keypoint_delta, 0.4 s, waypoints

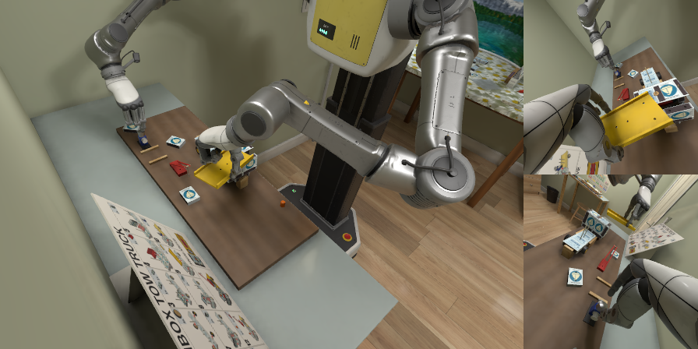R -342 586 784, 3 100 -3, 60 -4 -80, 15, tips 15 29 134, 17 73 136, 7 47 80, -11 44 71. L -66 515 537, -2 100 0, 88 2 -48, 44, tips 12 -10 133, 17 -92 135, 7 -49 68, -11 -46 60. Base. Camera 1535, 5 70 71, 100 -7 0

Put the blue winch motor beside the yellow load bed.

R500500500502500497497500504t500500500i500500500m500500500r500500499 L485489551474500494530500512t501480498i501520499m500501500r500500500 B500500500
